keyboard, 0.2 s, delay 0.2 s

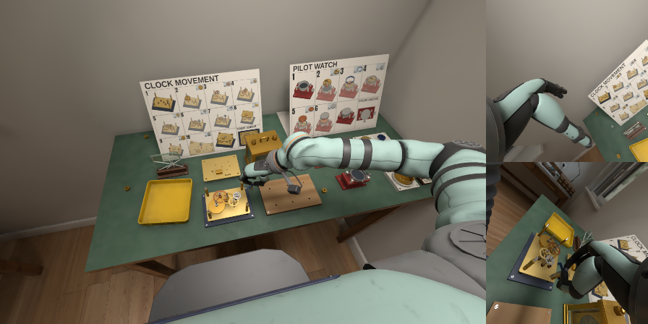R 30 528 293, -6 100 1, -98 -7 17, 1, tips 14 29 90, 15 47 92, 5 38 53. L -300 87 409, 0 100 0, 21 0 -98, 81, tips 13 10 103, 18 -89 104, 3 -90 105. Base. Head -12 53. Camera 652, 0 81 58, 100 0 0

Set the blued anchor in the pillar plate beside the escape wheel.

R> a16 f8 w3 x1
